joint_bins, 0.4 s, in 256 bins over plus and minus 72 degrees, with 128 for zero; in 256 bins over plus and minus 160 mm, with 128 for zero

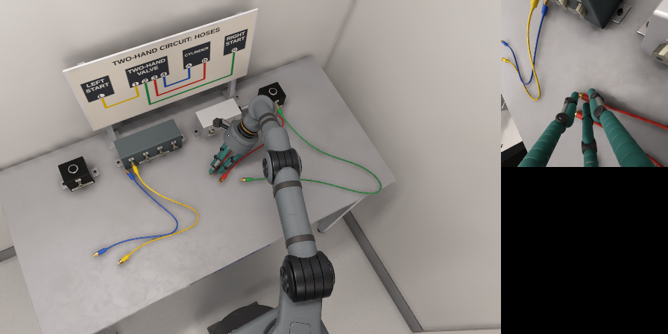R joints 36 -17 87 32 -122 -93 -80, 652 -92 22, -6 53 -84, 97 -15 -17, 24. Torso joints 818. Camera 175 185 1326, 30 -27 -91, -46 -88 11

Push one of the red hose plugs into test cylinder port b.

128 127 128 128 128 128 128 0 128
